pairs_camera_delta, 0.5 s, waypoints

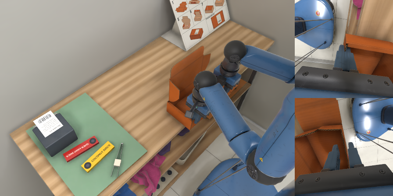R 308 -24 1036, 1 63 78, 68 56 -47, 24. L 199 86 1007, 1 63 78, -68 -56 47, 3. Base. Camera 890, -1 -63 -78

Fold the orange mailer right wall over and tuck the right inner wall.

R: position x=+19 y=-15 z=+9 rotation rx=-7.6 ry=+7.3 rz=+11.9 | L: position x=+0 y=+0 z=+0 rotation rx=+0.0 ry=+0.2 rz=-0.1 grip=-2 | base forward=+0 left=+0 turn_left=+0.0
